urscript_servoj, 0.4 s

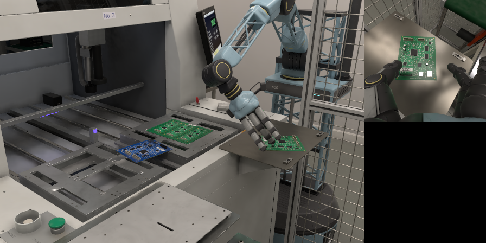R joints -8 48 -8 77 41 84 -49, 757 196 963, -38 56 -74, 82 57 1, 115, tips 0 -71 176, 30 125 157, 0 68 178, -30 123 159. Torso joints 457. Camera 1904 736 1472, -72 -59 -36, -63 78 0
servoj([-0.1380, 0.8450, -0.1450, 1.3431, 0.7112, 1.4716, -0.8558])
rq_move(62)
set_thumb([0.000, -0.071, 0.176])
set_index([0.030, 0.125, 0.157])
set_middle([0.000, 0.068, 0.178])
set_ring([-0.030, 0.123, 0.159])
set_torso([0.457])

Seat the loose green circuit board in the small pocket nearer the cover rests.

servoj([-0.1200, 0.7620, -0.0591, 1.4768, 0.6690, 1.3854, -0.8375])
rq_move(61)
set_ring([-0.030, 0.125, 0.157])
